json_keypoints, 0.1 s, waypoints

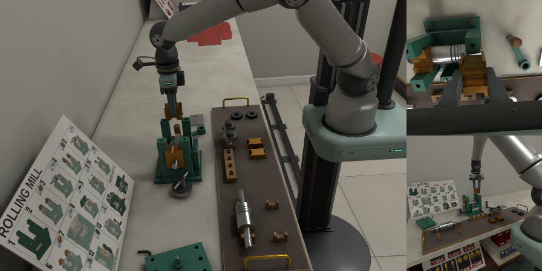R 40 -556 201, 0 0 -100, -100 0 0, 33. Base. Camera 973 -439 718, -83 -3 -56, 1 100 -7
{"arm": {"points": [39.2, -556.2, 320.6, 66.1, -555.6, 200.7, 13.0, -555.7, 200.5]}, "base": [0.0, 0.0, 0.000]}

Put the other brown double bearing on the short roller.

{"arm": {"points": [38.9, -554.0, 314.1, 60.4, -554.2, 194.2, 17.6, -554.0, 194.1]}, "base": [-0.2, 0.0, 0.000]}
